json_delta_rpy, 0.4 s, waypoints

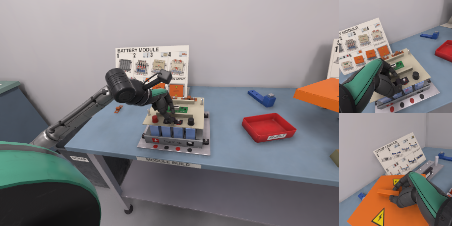R 761 -216 205, 38 70 -61, 87 -49 -2, 5, tips 16 33 125, 16 61 125, 6 45 63, -10 43 56, -22 42 51. L 456 294 135, 20 -32 -93, -91 -40 -6, 15, tips 15 -25 125, 15 -67 125, 6 -44 74, -10 -40 66, -22 -39 59. Base. Head 35 30. Camera 137 51 445, 63 49 -60, 57 -82 -8

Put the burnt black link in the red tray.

{"right": {"position": {"x": -0.4, "y": 0.0, "z": 0.8}, "rotation": {"roll": 0.1, "pitch": -0.1, "yaw": 0.0}, "grip": 0.00, "thumb": {"thumb_x": 0.7, "thumb_y": 11.4, "thumb_z": -3.2}, "index": {"index_x": 1.8, "index_y": -11.7, "index_z": -3.9}, "middle": {"middle_x": 0.0, "middle_y": 0.1, "middle_z": 0.0}, "ring": {"ring_x": -0.3, "ring_y": -0.6, "ring_z": 0.4}, "little": {"little_x": 0.7, "little_y": -0.7, "little_z": 0.3}}, "left": {"position": {"x": -0.2, "y": -0.2, "z": -16.5}, "thumb": {"thumb_x": -0.1, "thumb_y": 0.0, "thumb_z": 0.0}, "index": {"index_x": -0.2, "index_y": -0.2, "index_z": 0.0}, "middle": {"middle_x": -0.1, "middle_y": 0.1, "middle_z": 0.0}, "ring": {"ring_x": 0.2, "ring_y": -0.1, "ring_z": -0.4}, "little": {"little_x": 0.2, "little_y": 0.0, "little_z": 0.0}}, "base": {"forward": 0.0, "left": -0.1, "turn_left": 0.0}}
